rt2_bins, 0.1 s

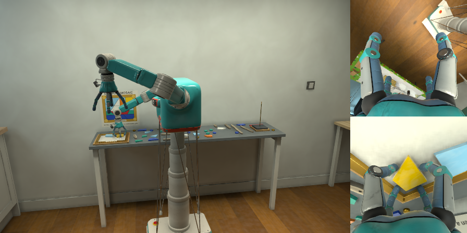R 426 -540 22, -4 -6 -100, 13 -99 5, 60, tips 0 -37 123, 38 0 123, 0 37 123, -37 0 123. L 388 428 485, 0 0 -100, 0 -100 0, 126, tips 0 73 123, 73 0 123, 0 -73 123, -73 0 123. Base. Camera 267 1591 738, -15 -95 -26, -99 16 -2

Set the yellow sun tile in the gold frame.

0 127 127 129 120 133 128 132 128 128 128 128 128 128 128 128 128 128 128 128 128 128 128 128 128 128 0 128 128 128 128 128 128 128 128 128 128 128 128 128 128 128
